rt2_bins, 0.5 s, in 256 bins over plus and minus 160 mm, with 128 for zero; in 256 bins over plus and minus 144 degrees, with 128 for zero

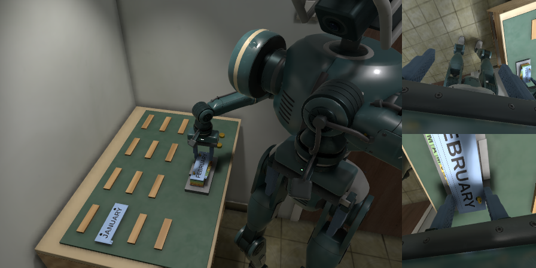R 92 -382 71, 0 0 -100, 53 -85 -1, 49. L 339 98 438, 0 0 -100, 0 -100 0, 110. Base. Camera 678 199 862, -54 -55 -64, -70 71 -2

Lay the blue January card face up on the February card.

0 136 126 141 128 128 128 98 128 128 128 128 128 128 0 128 128 128
